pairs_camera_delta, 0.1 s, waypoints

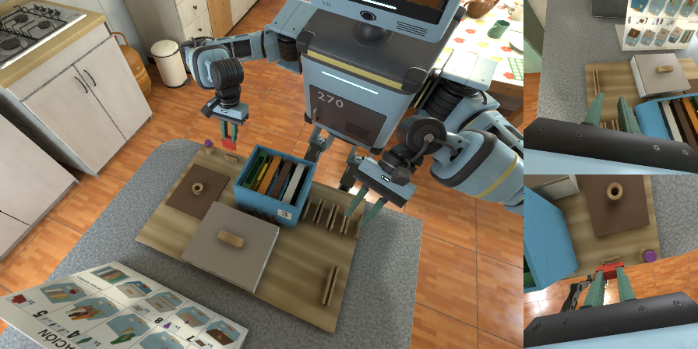R -103 -122 823, -5 69 72, -92 -32 24, 21. L 211 93 569, -45 82 36, -73 -57 39, 26. Base. Camera 743, -2 -55 -84

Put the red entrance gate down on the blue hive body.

R: position x=-3 y=-26 z=-43 rotation rx=-3.3 ry=-1.7 rz=-0.9 grip=-3 | L: position x=-1 y=+0 z=+0 rotation rx=+0.2 ry=+0.2 rz=-0.1 | base forward=+0 left=+0 turn_left=+0.0
